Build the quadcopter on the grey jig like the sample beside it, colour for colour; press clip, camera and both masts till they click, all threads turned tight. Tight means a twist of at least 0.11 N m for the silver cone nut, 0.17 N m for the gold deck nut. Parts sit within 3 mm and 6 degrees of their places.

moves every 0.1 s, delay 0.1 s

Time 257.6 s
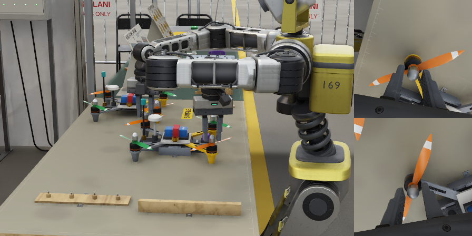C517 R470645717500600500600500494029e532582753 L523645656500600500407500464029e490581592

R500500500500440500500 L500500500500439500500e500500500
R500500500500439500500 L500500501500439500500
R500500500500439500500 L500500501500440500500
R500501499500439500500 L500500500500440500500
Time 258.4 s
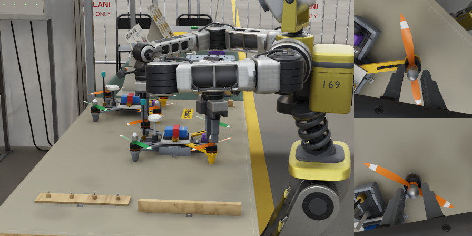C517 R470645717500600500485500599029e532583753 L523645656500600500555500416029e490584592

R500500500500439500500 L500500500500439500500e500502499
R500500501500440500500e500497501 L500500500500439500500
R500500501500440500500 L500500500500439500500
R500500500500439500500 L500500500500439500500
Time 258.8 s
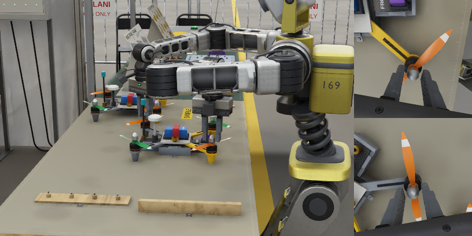C517 R470645717500600501420500560029e532583753 L523645656500600500598500480029e490585592

R500500499500439500500 L500500500500440500500
R500500500500440500500 L500500500500440500500
R500500500500440499500 L500500500499439500500
R500500500500439499500 L500500500499439500500e500503501
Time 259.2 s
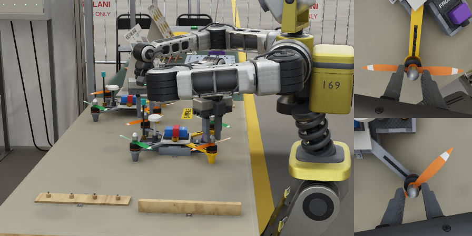C517 R470645717500600501407500465029e532583753 L523645656500600500570500572029e490589591

R500500500500439500500 L500501500500440500500
R500500500500439500500 L500500500500440501500
R500500500500440500500 L500500500500440500500
R500500500500443500500 L500500500500442500500
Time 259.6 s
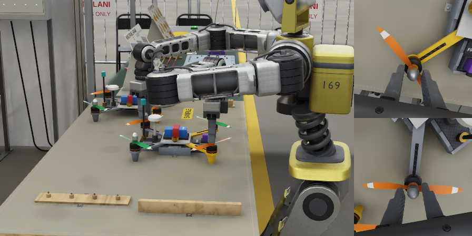C517 R470645717500600500469500405029e532583753 L523645656500600500488500599029e490591591

R500500500500448500471 L500500500500446500471
R500500500500466499500 L500500500500464500500e500500500
R500500500500486499500
R500500500500497500500 L500501500500497500500
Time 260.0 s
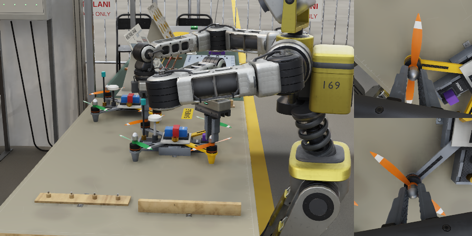C517 R470645717500600500520500402018e532584753 L523645656500600500440500580018e490592591

R500500500500501500500 L500501500500501500500
R500500500500517500500 L500501500500518500500
R500500500500538500500e501496501 L500501500500539500500
R500500500500552500500 L500501500500553500500
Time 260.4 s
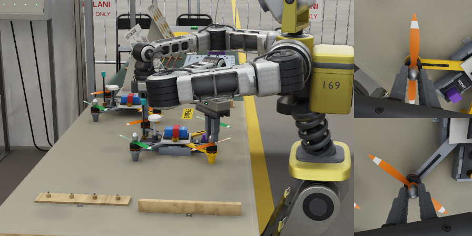C517 R470645717500600500503500400018e532584753 L523645656500600500454500589018e490591591

R500500500500557500500 L500501500500559500500
R500500500500560500500 L500501500500560500500
R500500500500561500500 L500501500500561500500
R500500500500561500500 L500501500500561500500
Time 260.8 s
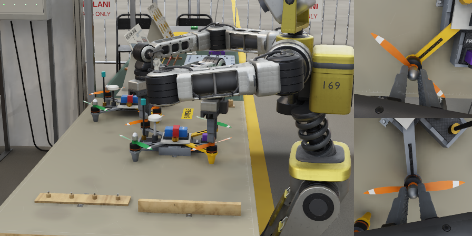C517 R470645717500600500420500440018e532583753 L523645656500600500547500588018e490589591

R500500500501560500500 L500501500500561500500e499491500
R500500500501560500500 L500501500500561500500
R500500500500561500500 L500501500500561500500
R500500500500561500500 L500501500500561500500
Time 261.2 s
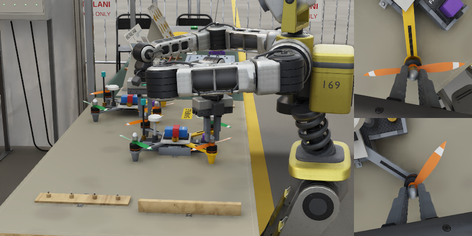C517 R470645717500600500401500514018e532583753 L523645656500600500595500530018e490587592

R500500500500560500500 L500501500500561500500
R500500500500560500500e499497500 L500501500500560500500
R500500500500561500500 L500501500500560500500
R500500500501561500500 L500501500500561500500
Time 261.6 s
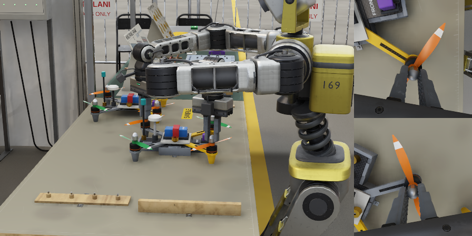C517 R470645717500600500458500591018e532582753 L523645656500600500576500436018e490585592

R500500500500561500500 L500501500500561500500
R500500500500561500500 L500501500500561500500e499494499
R500500500501561500500 L500501500500561500500
R500501500501560500500 L500501500500561500500
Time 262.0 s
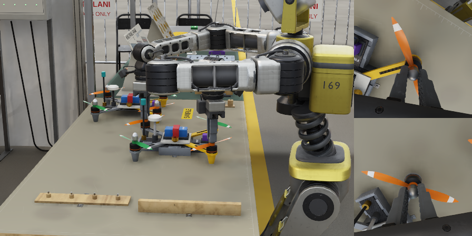C517 R470645717500600500535500594018e532583753 L523645656500600500508500400018e490583592

R500501500500560500500 L500501500500560500500
R500501500500561500500e500498500 L500501500500560500500
R500501500500561500500 L500501500500561500500
R500501500500561500500 L500501500500561500500
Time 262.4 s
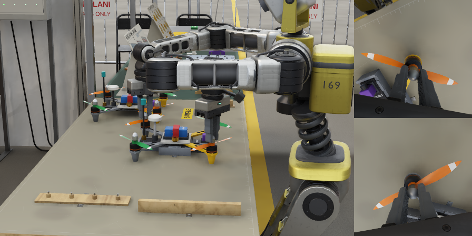C517 R470645717500600500595500532018e532582753 L523645656500600500428500431018e490582592

R500501500500560500500 L500501500500561500500
R500501500500557500500 L500501500500558500500
R500501500500553500500 L500501500500553500500
R500501500500535500500e499496499 L500501500500536500500e500500499
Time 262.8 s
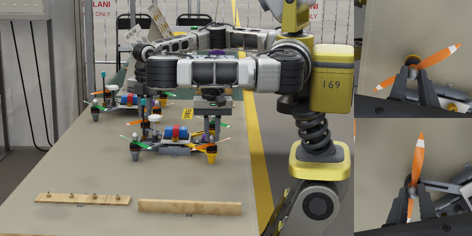C517 R470645717500600500586500449018e532582753 L523645656500600500401500510018e490581592

R500501500500514500500 L500501500500515500500e500496501
hold
hold
R500500500500500500511 L500501500500500500511
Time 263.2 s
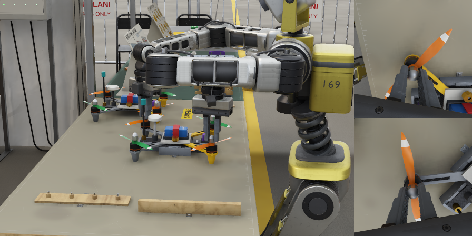C517 R470645717500600500573500432018e532581753 L523645656500600500405500532018e490579593

hold
hold
hold
hold
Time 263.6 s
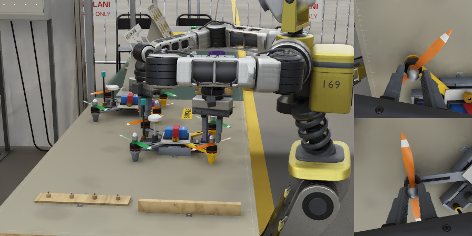C517 R470645717500600500573500431018e532581753 L523646656500600500405500532029e490579593

hold
R500500500500498500500 L500500500500498500500
R500500500500481500500 L500500500500481500500
R499500500500458500500 L500500500500459500500
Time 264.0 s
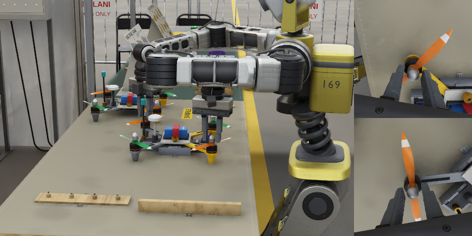C517 R470645717500600500576500435029e532581753 L523646656500600500404500528029e490579593

R499500500500445500500 L500500500500445500500
R500500500500441500500 L500500500500441500500
R500500500500439500500 L500500500500440500500
R500500500500439500500 L500500500500439500500e500500499
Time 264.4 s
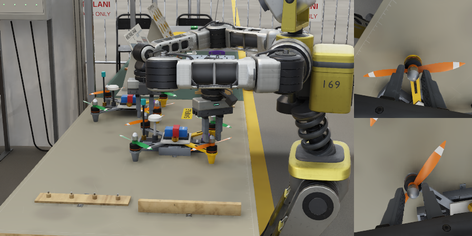C517 R470645717500600500598500520029e532582753 L523645656500600500419500442029e490582592

R500500500500440500500 L500500500500439500500
R500500500500440500500 L500500500500440500500
R500500500500439500500 L500500500500440500500
R500501500500439500500 L500500500500439500500
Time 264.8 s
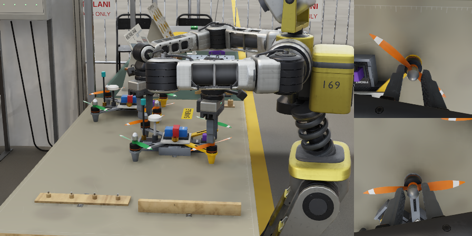C517 R470645717500600500546500589029e532582753 L523645656500600500494500400029e490583592

R500501500500439500500 L500500500500439500500
R500500500500439500500 L500500500500439500500
R500499500500440500500 L500500500500440500500e500501500
R500500500500440500500e499497500 L500500500500440500500
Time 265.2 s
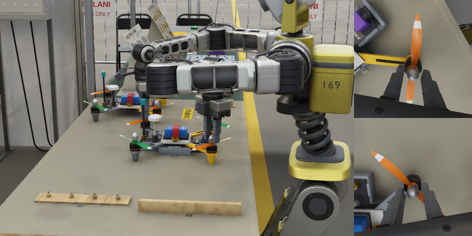C517 R470645717500600500469500595029e532583753 L523645656500600500567500425029e490585592

R500500500500439500500 L500500500500439500500
R500500500500439500500 L500500500500439500500
R500500500500440500500 L500501500500440500500
R500500500500440500500 L500500500500440500500
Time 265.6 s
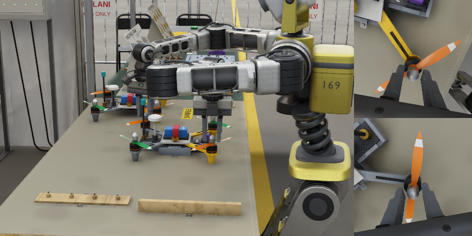C517 R470645717500600501403500526029e532583753 L523646656500600500599500516029e490586592

R500500500500439500500 L500500500500439500500
R500500500500439499500 L500500500500439501500
R500500500500440499500 L500500500500439501500
R500500500500440500500 L501500500500440500500
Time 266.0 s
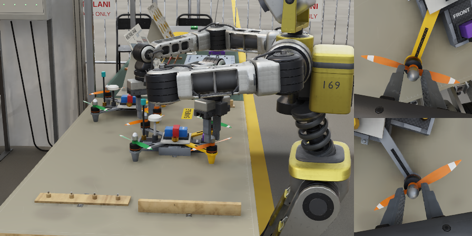C517 R470645717500600500413500450029e532583753 L523645656500600500559500581029e490589592

R500500500500439500500 L500500500500440500500e500503499
R500500500500439500500 L500500500500439500500
R500500500500440500500 L500500500500440500500
R500500500500443500471 L500500500500444500471
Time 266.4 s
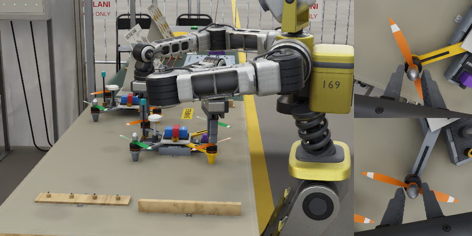C517 R470645717500600500485500401029e532583753 L523645656500600500474500596029e490591591

R500500500500461499500 L500500500500462500500
R500500500500484499500 L500500500500484500500
R500500500500497500500
R500500500500501500500 L500501500500502500500
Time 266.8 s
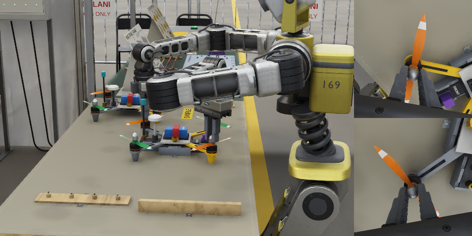C517 R470645717500600500530500405018e532584753 L523645656500600500434500575018e491593591

R500500500500519500500 L500501500500519500500
R500500500500542500500 L500501500500541500500
R500500500500556500500e500498500 L500501500500555500500
R500500500500559500500 L500501500500560500500
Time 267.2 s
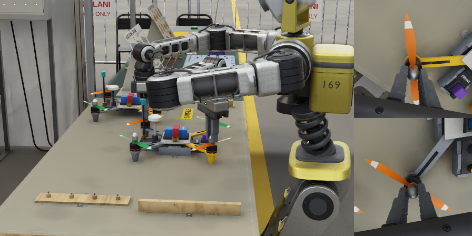C517 R470645717500600500490500400018e532584753 L523645656500600500468500595018e491592591

R500500500500560500500 L500501500500561500500
R500500500500561500500 L500501500500561500500e499491501
R500500500500561500500e501498501 L500501500500561500500
R500501500500560500500 L500501500500561500500
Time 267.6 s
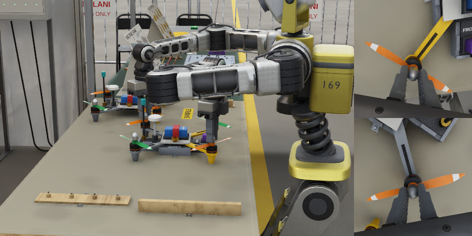C517 R470645717500600500417500445018e532584753 L523645656500600500554500584018e490589591

R500501500501560500500 L500501500500560500500
R500501500501561500500 L500501500500560500500
R500501500500561500500 L500501500500561500500
R500501500500561500500 L500501500500561500500
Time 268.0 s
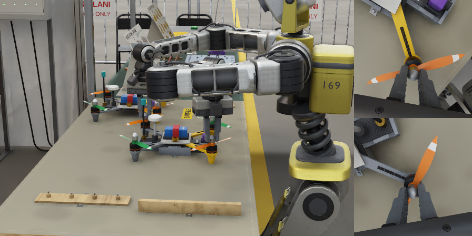C517 R470645717500600500405500530018e532583753 L523645656500600500599500511018e490587591

R500501500500561500500 L500501500500561500500
R500501500500560500500e499496500 L500501500500561500500
R499501500500560500500 L500501500500561500500
R499501500501561500500 L500501500500560500500e500494502
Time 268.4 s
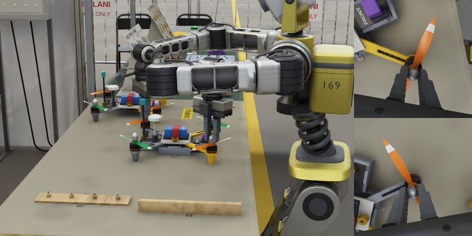C517 R470645717500600500463500593018e532583753 L523645656500600500570500429018e490585592

R499501500501561500500 L500501500500560500500
R499501500500561500500 L500501500500561500500
R500501500500561501500 L500501500500561500500
R500501500501560500500 L500501500500561500500
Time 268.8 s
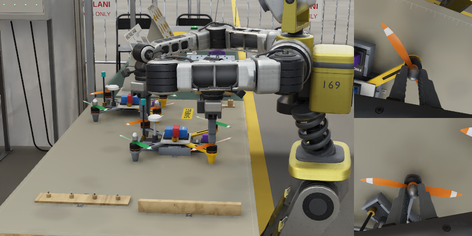C517 R470645717500600500560500580018e532582753 L523645656500600500478500402018e490583592

R500501500500560500500 L500501500500561500500e500494501
R500501500500561500500 L500501500500561500500
R500501501500561500500 L500501500500560500500
R500501501500561500500 L500501500500560500500
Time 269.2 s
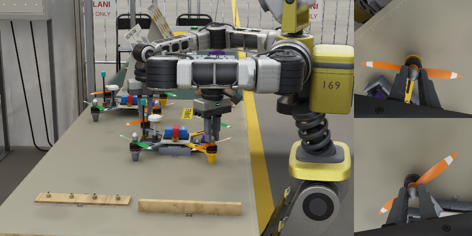C517 R470646717500600500600500504018e532582753 L523646656500600500410500456018e490581593

R500501501500560500500 L500501500500560500500
R500501500500557500500 L500501500500557500500
R500501500500539500500 L500501500500538500500
R500501500500516500500 L500501500500516500500
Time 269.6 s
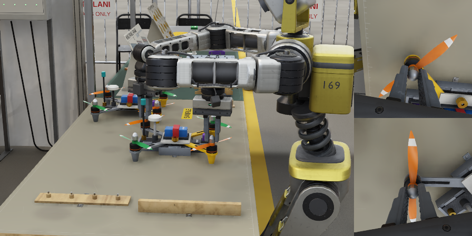C517 R470646717500600500575500434018e532582753 L523646656500600500404500529018e490580593

hold
hold
R500501500500500500511 L500501500500500500510
hold
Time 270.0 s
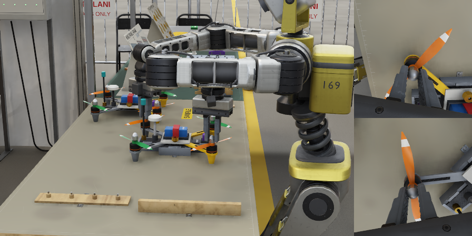C517 R470646717500600500573500432029e532582753 L523646656500600500406500533029e490580593

R500500500500499500500 L500501500500498500500
R500499500500488500500e499496499 L500500500500480500500e500498500
R500499500500474500500 L500500500500458500500
R499500500500459500500 L500499500500445500500
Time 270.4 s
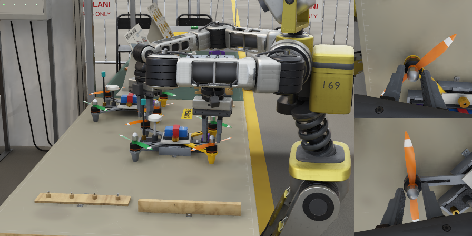C517 R470646717500600500581500441029e532582753 L523646656500600500401500513028e490580593

R499500500500449500500 L500500500500441500500
R500500500500444500500 L500500500500440500500
R500500500500442500500 L500500500500440500500
R500500500500442500500 L500500500500439500500e500501499
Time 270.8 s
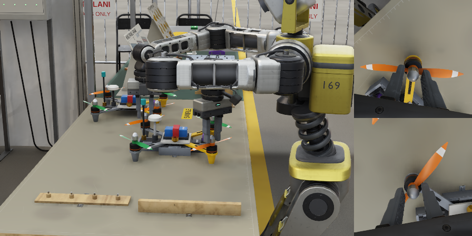C517 R470646717500600500599500512029e532582753 L523646656500600500425500433028e490582593

R500500500500442500500 L500500500500439500500
R500500500500442500500 L500500500500440500500
R500500500500442500500 L500500500500440500500
R500500500500442500500 L500500500500439500500
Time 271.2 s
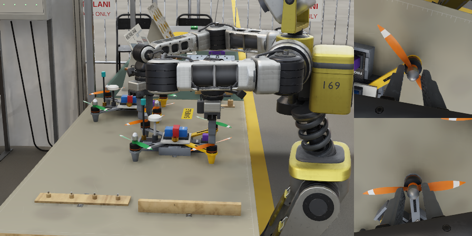C517 R470646717500600500556500583029e532583753 L523646656500600500505500400028e490583592

R500500500500442500500 L500500500500439500500
R500500500500442500500e501497501 L500500500500439500500
R500500500500442500500 L500500500500440500500
R500500500500442500500 L500500500500440500500
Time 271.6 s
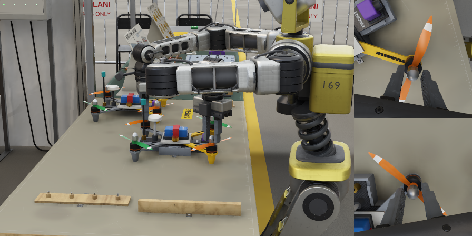C517 R470646717500600501474499597029e532583753 L523646656500600500581500442028e490585592

R500501500500442500500 L500501500500439500500e500502499
R500500500500442500500 L500501500500439500500
R500500500500442500500 L500500500500440500500
R500500500500442499500 L500500500499440500500
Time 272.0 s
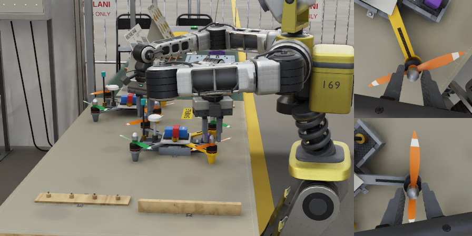C517 R470646717500600500410500544029e532583753 L523646656500600500596500527028e490587591

R500500500500442499500 L500500500499439500500
R500500500500442500500 L500500500500439500500
R500500500500442500500 L500500500500439500500
R500500500500442500500 L500500500500440500500
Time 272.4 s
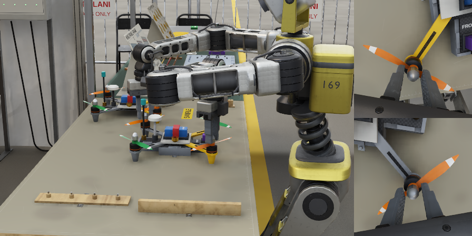C517 R470646717500600500413500451029e532583753 L523646656500600500529500596028e490590591

R500500500500443500500 L500500500500440500500e501504501
R500500500500450500500 L500500500500441500500
R500500500500460500471 L500500500500443500471
R500500500500476499500 L500500500499461500500
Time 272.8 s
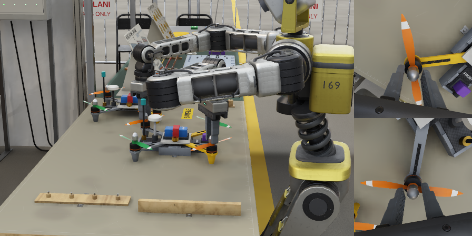C517 R470646717500600500462500408029e532584753 L523646656500600501455500589028e491592591

R500500500500490499500 L500500500499484500500
R500500500500498500500
R500500500500501500500 L500500500500502500500
R500500500500512500500 L500500500500519500500
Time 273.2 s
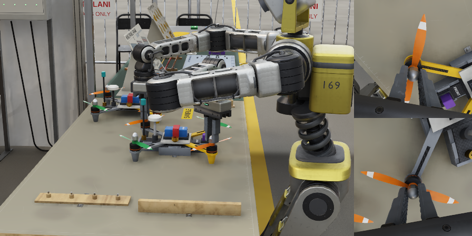C517 R470646717500600500476500403019e532584753 L523646656500600500435500576019e491593591

R500500500500526500500e500497500 L500500500500541500500
R500500500500541500500 L500500500500555500500
R500500500500551500500 L500500500500559500500
R500500500500556500500 L500500500500560500500e499491501
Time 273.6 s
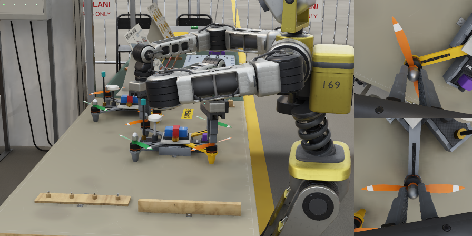C517 R470646717500600500436500423019e532583753 L523646656500600500490500600019e490592591

R500500500500558500500 L500500500500561500500
R500500500500558500500 L500500500500561500500
R500500500500558500500 L500500500500561500500
R500500500500558500500 L500500500500561500500
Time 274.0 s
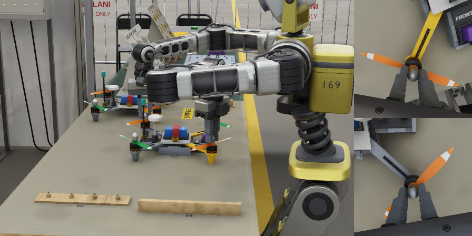C517 R470646717500600500400500497019e532583753 L523646656500600500571500570019e490589592

R500500500500558500500e501497501 L500500500500560500500
R500500500501558500500 L500500500500560500500
R500500500501558500500 L500500500500561500500e499492500
R500500500500558500500 L500500500500561500500
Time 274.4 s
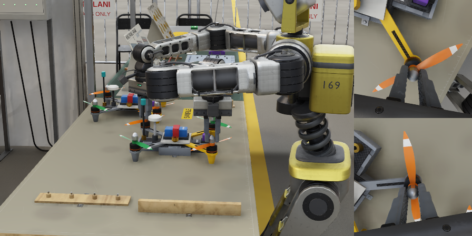C517 R470646717500600500440500580019e532583753 L523646656500600500597500477019e490586592

R500500500500558500500 L500500500500561500500
R500500500500558500500 L500500500500561500500
R500500500501558500500 L500500500500560500500
R500500500500558500500 L500500500500560500500
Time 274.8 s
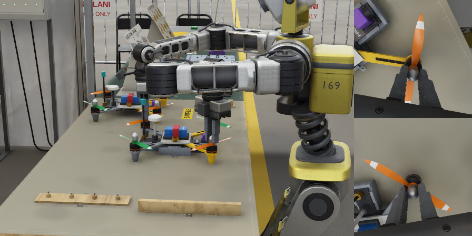C517 R470646717500600500511500599019e532583753 L523646656500600500553500415019e490584592

R500500500500558500500e500497500 L500500500500561500500e499492501
R500500500501558500500 L500500500500561500500
R500500500501558500500 L500500500500561500500
R500501500500558500500 L500500500500561500500
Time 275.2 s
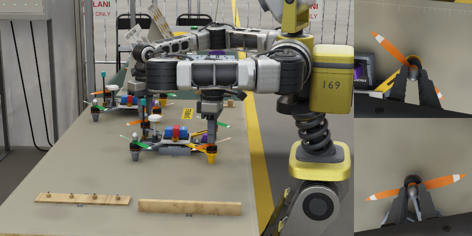C517 R470646717500600500588500548019e532582753 L523646656500600500457500410019e490582592

R500501501500558500500 L500500500500560500500
R500501501500558500500 L500500500500560500500
R500501500500557500500 L500500500500561500500
R500501500500550500500 L500501500500560500500
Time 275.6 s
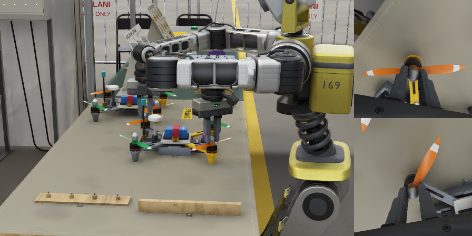C517 R470646717500600500597500476019e532583753 L523646656500600500406500466019e490581592

R500501500500541500500e499497500 L500501500500556500500e500493501
R500500500500525500500 L500500500500538500500
L500500500500516500500
hold
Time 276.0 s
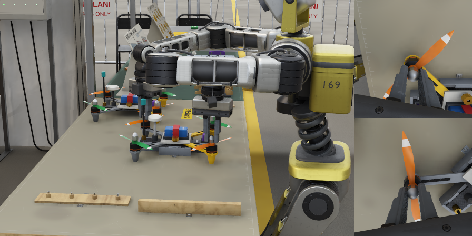C517 R470646717500600500574500432019e532582753 L523646656500600500405500531019e490579593

R500500500500500500500
R500500500500500500510 L500500500500500500510
hold
hold
